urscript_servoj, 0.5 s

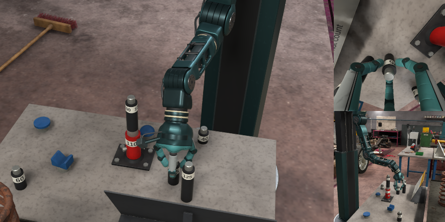R joints -2 12 74 16 -49 155, 510 41 60, 0 0 -100, -93 -36 0, 33, tips 0 -24 153, 22 13 153, -22 13 153. Torso joints 736. Base. Camera 1234 384 924, -68 -35 -64, -46 89 2
servoj([-0.0433, 0.2058, 1.2992, 0.2782, -0.8480, 2.7007])
rq_move(198)
set_thumb([0.000, -0.024, 0.153])
set_index([0.022, 0.013, 0.153])
set_middle([-0.022, 0.013, 0.153])
set_torso([0.736])
set_base([0.000, 0.000, 0.0000])

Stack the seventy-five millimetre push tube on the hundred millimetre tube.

servoj([-0.0434, 0.2040, 1.2981, 0.2798, -0.8423, 2.6989])
rq_move(238)
set_thumb([0.000, 0.009, 0.133])
set_index([-0.017, -0.010, 0.123])
set_middle([0.017, -0.010, 0.122])
set_base([0.000, 0.000, 0.0003])
